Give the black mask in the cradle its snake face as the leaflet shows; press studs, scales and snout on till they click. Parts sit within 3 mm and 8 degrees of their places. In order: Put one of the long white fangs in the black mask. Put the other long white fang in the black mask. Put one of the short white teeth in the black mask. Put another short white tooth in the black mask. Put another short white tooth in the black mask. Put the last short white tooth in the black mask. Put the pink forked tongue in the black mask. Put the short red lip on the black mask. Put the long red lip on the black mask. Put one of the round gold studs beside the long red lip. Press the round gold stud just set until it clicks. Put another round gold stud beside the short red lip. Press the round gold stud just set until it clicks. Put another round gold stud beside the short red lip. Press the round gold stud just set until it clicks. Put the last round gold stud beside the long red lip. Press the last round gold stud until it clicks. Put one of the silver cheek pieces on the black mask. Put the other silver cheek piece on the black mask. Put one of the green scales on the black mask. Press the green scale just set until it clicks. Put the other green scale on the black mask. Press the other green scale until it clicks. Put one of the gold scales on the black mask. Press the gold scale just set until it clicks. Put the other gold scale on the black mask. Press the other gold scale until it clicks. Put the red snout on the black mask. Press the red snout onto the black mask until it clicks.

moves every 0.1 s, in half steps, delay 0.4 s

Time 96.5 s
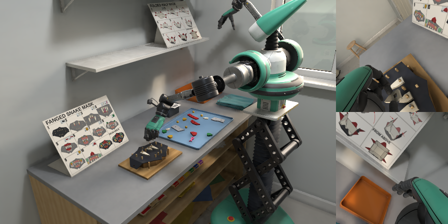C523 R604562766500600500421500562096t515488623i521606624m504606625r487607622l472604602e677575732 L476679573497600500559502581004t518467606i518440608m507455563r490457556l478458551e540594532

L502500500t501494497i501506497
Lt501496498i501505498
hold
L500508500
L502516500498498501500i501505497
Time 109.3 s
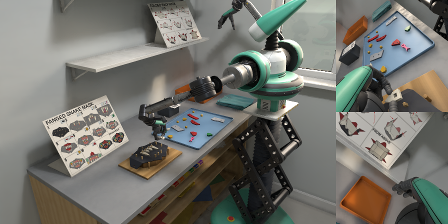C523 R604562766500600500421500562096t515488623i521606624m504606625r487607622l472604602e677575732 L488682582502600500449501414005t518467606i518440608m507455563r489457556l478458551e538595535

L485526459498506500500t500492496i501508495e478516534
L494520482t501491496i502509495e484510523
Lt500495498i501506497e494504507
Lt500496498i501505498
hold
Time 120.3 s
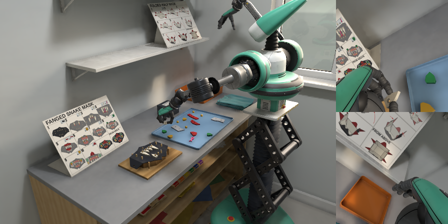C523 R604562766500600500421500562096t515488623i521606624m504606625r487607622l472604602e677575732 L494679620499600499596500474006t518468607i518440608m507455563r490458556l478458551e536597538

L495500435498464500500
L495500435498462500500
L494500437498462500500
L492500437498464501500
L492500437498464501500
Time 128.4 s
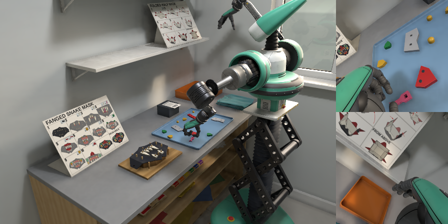C523 R604562766500600500421500562096t515488623i521606624m504606625r487607622l472604602e677575732 L533698617500600500592500461007t518469606i518437608m506457574r490460566l479461560e536603538

L500522502
L500526502
L500524500
L502520500
L500512498
L500504500
hold
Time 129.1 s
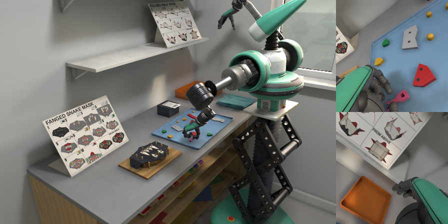C523 R604562766500600500421500562096t515488623i521606624m504606625r487607622l472604602e677575732 L532703618500600500592500461007t518469606i518437608m506457574r490460566l479461560e535606540

hold
Lt500495500i501504500
L500500498
hold
Li500504501
Lt500499500i500504501
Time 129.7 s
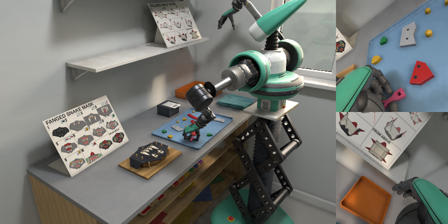C523 R604562766500600500421500562096t515488623i521606624m504606625r487607622l472604602e677575732 L532705618500600500592500461007t518469606i518438607m506457574r490460566l479461560e535607541

L500498500t500499500i500504500
L502494500t500501499i500501499
L500484500t501497497i501503497m500500498r500499498l500500498
L500470500t501493496i501506496m500500497r500500497l501500497
L500462500t501492496i501507496m500500497
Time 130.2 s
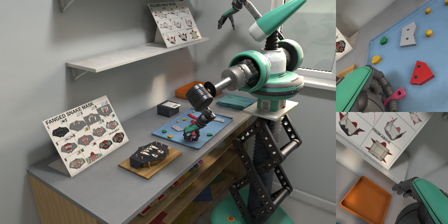C523 R604562766500600500421500562096t515488623i521606624m504606625r487607622l472604602e677575732 L532705618500600500592500461000t518464607i519444608m506457574r490460566l479461560e535607541

L502474500t500492497i501508497m500500497r500500497l501499497
Lm500500497r500500497
Lt501491496i502508496m500500497l500500498
Li502509495m500500497r500500497l500500498
L498498501500502500500m500500497l500500498
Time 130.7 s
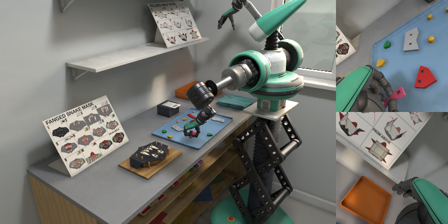C523 R604562766500600500421500562096t515488623i521606624m504606625r487607622l472604602e677575732 L532699618500600500592500461000t518464605i519444607m506456571r490460563l479461557e536604539

L488488516500510500500
L479478530500520500500m500500497r500499498l500499498
L470468538500530500500
L464464539502536499500
L458460531502538499500m500499498r500499498l500499499
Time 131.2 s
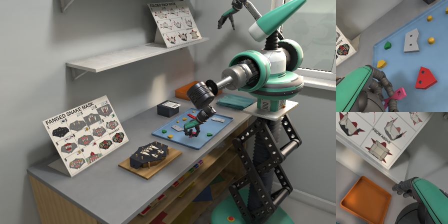C523 R604562766500600500421500562096t515488623i521606624m504606625r487607622l472604602e677575732 L532698618500600500592500460000t518464606i520445608m506456566r490460559l479460554e536604539

L457462518500538500500
L457466500500538500500
L455470481502538499500r500498499
L456476459502538499500
L458480445502538499500
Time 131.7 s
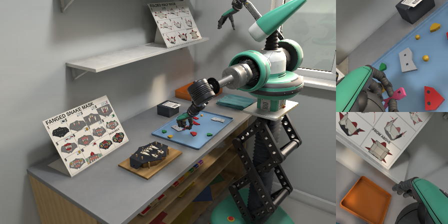C523 R604562766500600500421500562096t515488623i521606624m504606625r487607622l472604602e677575732 L523690627501600500576499435000t518464606i520445608m506456563r490459557l478459552e536599537

L460488441502534500500
L466492443502530500500
L471496442502528500500
L472498444500528500500
L474500445500530500500
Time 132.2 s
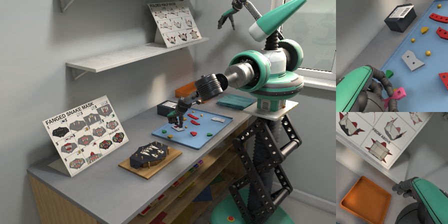C523 R604562766500600500421500562096t515488623i521606624m504606625r487607622l472604602e677575732 L511683618502600500549499413000t518464606i520445608m506455562r490457556l478458551e543591529

L475500443502532499500
L472500438502536499500
L472498438502538500500
L471498440502540500500
L472500444502540500500
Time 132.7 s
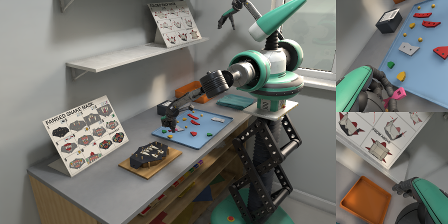C523 R604562766500600500421500562096t515488623i521606624m504606625r487607622l472604602e677575732 L504682603502600500525500403000t518464606i520445608m506455562r490457556l478458551e548587524

L471500448502540500500
L473500448500540498500
L471500448500538500500
L469500447500538500500
L467502447500538500500
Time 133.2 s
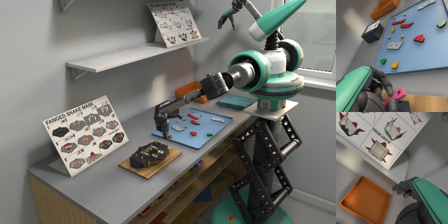C523 R604562766500600500421500562096t515488623i521606624m504606625r487607622l472604602e677575732 L496682587502600502490502401000t518464606i520445608m506455562r490457556l478458551e548589524

L466504445500538500500
L464506442500536500500
L470514452500530500500
L481526469500520500500
L490528483498510500500
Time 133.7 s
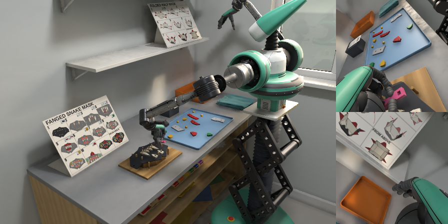C523 R604562766500600500421500562096t515488623i521606624m504606625r487607622l472604602e677575732 L488682573504600502456504410000t518464606i520445608m506455562r490457556l478458551e541593531

L496516493498504501500
hold
hold
hold
L502502500504498501500
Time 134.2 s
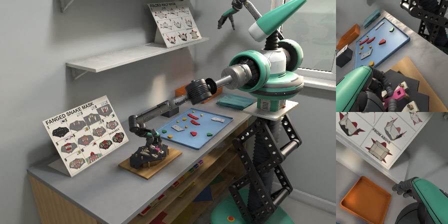C523 R604562766500600500421500562096t515488623i521606624m504606625r487607622l472604602e677575732 L482687564505600502439505421000t518464606i520445608m506455562r490457556l478458551e534600541

L502504500508496500500
L502506499510494500500
L502506500510496500500
L502504499506498501500
hold
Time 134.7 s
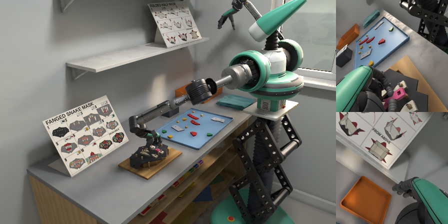C523 R604562766500600500421500562096t515488623i521606624m504606625r487607622l472604602e677575732 L482688564504600504440505420000t518464606i520445608m506455562r490457556l478458551e534600541

hold
hold
hold
hold
L502500500
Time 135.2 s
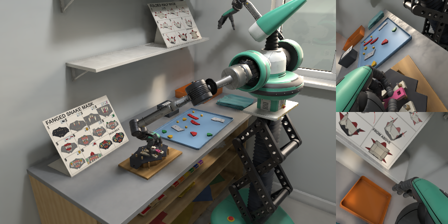C523 R604562766500600500421500562096t515488623i521606624m504606625r487607622l472604602e677575732 L483689564503600509442509419000t518464606i520445608m506455562r490457556l478458551e534601540

hold
Lt502491496i501509494
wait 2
L500502502
L500506502500498500500t501494498i499507496
L500510500t501497499i499505497
L500512500m500500501
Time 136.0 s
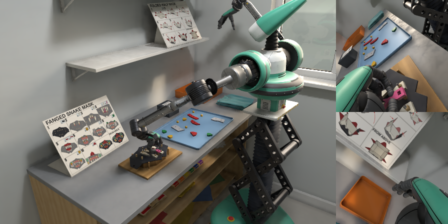C523 R604562766500600500421500562096t515488623i521606624m504606625r487607622l472604602e677575732 L483689564503600509442509419000t519463606i521445608m506455562r490457556l478458551e534601540

Li501504497r499500501
Lt500495498
hold
Li501505498
Lt500496498i501504498r500500499
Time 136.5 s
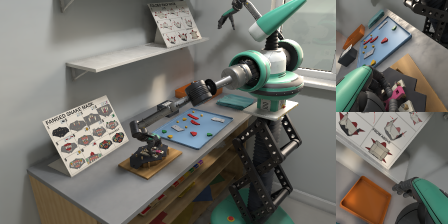C523 R604562766500600500421500562096t515488623i521606624m504606625r487607622l472604602e677575732 L483691564503600509442509419000t519464607i519445607m506455563r490457556l478458551e534602541

Lt500499499i500501499r500500499
Lt500501500i500499500r501500500
L500498500t500502500r500500501
Lt501502500i500498500
Lt500503500i499497500r499500500
